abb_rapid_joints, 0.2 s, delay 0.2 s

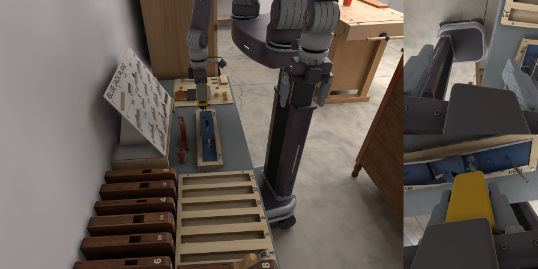R joints -44 38 32 88 2 24 52, 341 86 189, -2 0 -100, -18 -98 0, 46. L joints 75 6 23 127 1 25 -1, 132 445 322, 0 -1 -100, 96 -28 0, 94. Torso joints 932. Base. Camera 543 998 716, -16 -77 -62, -97 24 -5
T_ROB_R: MoveAbsJ [-43.8,37.6,31.6,88.1,2.1,23.6,52.3], vmax, fine, tool0;
T_ROB_R: g_MoveTo 46.2;
T_ROB_L: MoveAbsJ [74.7,5.5,23.4,126.8,0.7,24.8,-1.5], vmax, fine, tool0;
T_ROB_L: g_MoveTo 94.0;
Set_torso [931.8];
Set_base [0.0,0.0,0.0];

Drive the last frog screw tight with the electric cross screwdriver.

T_ROB_R: MoveAbsJ [-47.5,34.4,32.8,91.6,1.0,21.8,58.4], vmax, fine, tool0;
T_ROB_R: g_MoveTo 36.2;
T_ROB_L: MoveAbsJ [74.7,5.6,23.4,126.8,0.7,24.8,-1.5], vmax, fine, tool0;
Set_base [0.0,-0.1,0.0];
